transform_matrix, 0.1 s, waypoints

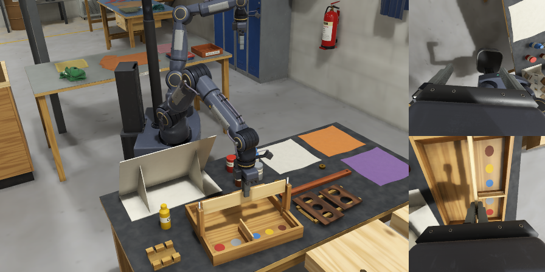R 353 -634 181, 0 0 -100, 36 -93 0, 5. L 408 272 482, 0 0 -100, 0 -100 0, 110. Base. Camera 242 -1803 1060, -2 88 -48, 100 0 -4
right matrix: 0.933 0.361 0.000 0.353 0.361 -0.933 0.001 -0.634 0.001 0.000 -1.000 0.181; gripper: 0.005
left matrix: 1.000 0.000 -0.002 0.408 0.000 -1.000 0.000 0.272 -0.002 0.000 -1.000 0.482; gripper: 0.110
base: 0.000 0.000 0.000

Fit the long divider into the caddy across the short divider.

right matrix: 0.933 0.361 0.001 0.353 0.361 -0.933 0.000 -0.634 0.001 0.001 -1.000 0.166; gripper: 0.000
left matrix: 1.000 0.000 -0.001 0.408 0.000 -1.000 0.000 0.272 -0.001 0.000 -1.000 0.482
base: 0.000 0.000 0.001
